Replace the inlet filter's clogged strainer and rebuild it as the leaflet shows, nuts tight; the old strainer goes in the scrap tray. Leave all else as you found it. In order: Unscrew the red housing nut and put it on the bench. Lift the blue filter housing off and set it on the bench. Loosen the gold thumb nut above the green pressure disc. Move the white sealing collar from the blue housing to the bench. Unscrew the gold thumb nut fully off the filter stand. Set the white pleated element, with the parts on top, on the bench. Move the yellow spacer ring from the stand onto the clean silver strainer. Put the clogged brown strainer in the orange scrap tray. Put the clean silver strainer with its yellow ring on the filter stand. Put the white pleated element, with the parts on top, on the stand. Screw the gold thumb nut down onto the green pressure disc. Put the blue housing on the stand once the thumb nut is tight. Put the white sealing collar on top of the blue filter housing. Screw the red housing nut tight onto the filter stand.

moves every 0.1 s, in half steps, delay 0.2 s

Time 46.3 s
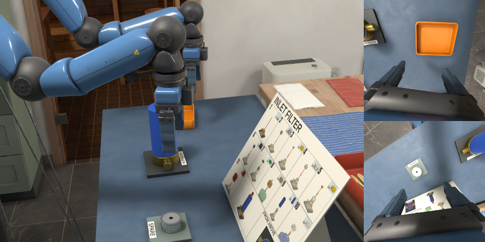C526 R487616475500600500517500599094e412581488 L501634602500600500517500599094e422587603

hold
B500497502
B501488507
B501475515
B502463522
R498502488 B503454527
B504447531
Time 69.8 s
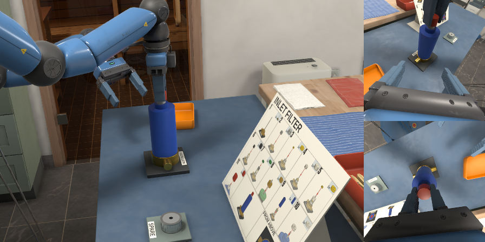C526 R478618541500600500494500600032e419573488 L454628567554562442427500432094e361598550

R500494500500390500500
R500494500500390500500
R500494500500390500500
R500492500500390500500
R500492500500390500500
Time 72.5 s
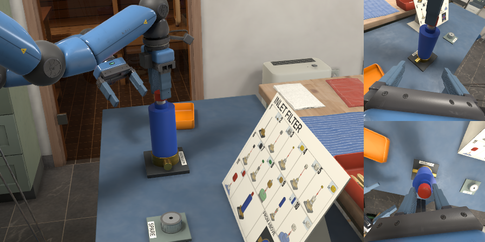C526 R478616541501600501553500415041e419572488 L454628567554562442427500432094e361598550

R500502498500552500500
R498500500500590500500
R498500500500606500500
R498500500500610500500
R500500500500610500500
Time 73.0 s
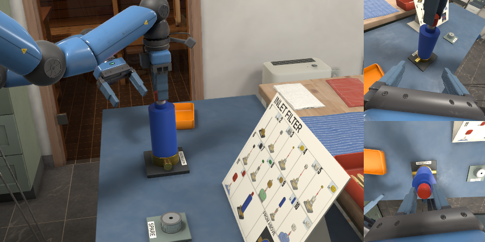C526 R478617541500600500516500401041e419572488 L454628567554562442427500432094e361598550

R500500500500610500500
R500500500500610500500
R500500500500610500500
R500500500500610500500
R500500500500610500500
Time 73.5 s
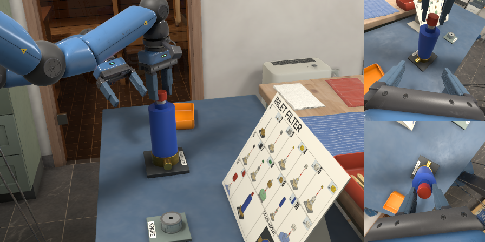C526 R478617541500600500423500436041e419572488 L454628567554562442427500432094e361598550

R500500500500610500500
R500500500500612500500
R500500498500612500500
R500500498500610500500
R498500500500610500500
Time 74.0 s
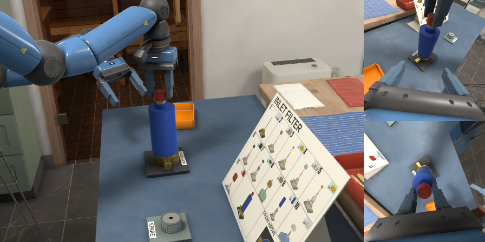C526 R478617541500600500406500535041e419572488 L454628567554562442427500432094e361598550

R498500500500610500500
R500500500500610500500
R500500500500610500500
R500500500500610500500
R500500500500610500500
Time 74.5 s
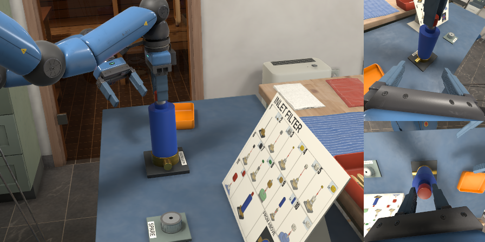C526 R478617541500600500483500599041e419572488 L454628567554562442427500432094e361598550

R500500500500610500500
R500500500500610500500
R500500500500612498500
R500498500500610498500
R498500500500610500500
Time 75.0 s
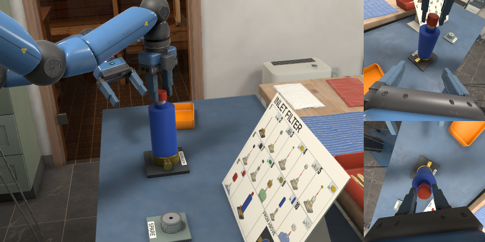C526 R478617541500600500577500564041e419572488 L454628567554562442427500432094e361598550

R498500500500610500500
R500500500500610500500
R500500500500602500484
R500500500500560500500
R500500500500508500500
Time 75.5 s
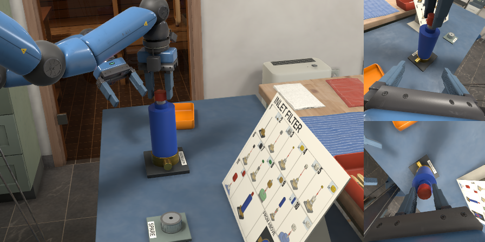C526 R477618541500600500594500466041e419572488 L454628567554562442427500432094e361598550

R500498500500452500500
R500498498500410500500
R500498498500392500500
R500498498500390500500
R500496498500390500500
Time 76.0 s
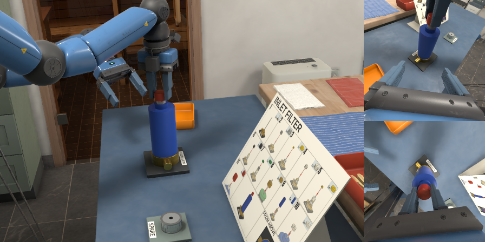C526 R478618541500600500597500475032e419572488 L454628567554562442427500432094e361598550

R500496498500390500500
R500496500500390500500
R500496500500388500500
R500496500500388500500
R500496500500390500500
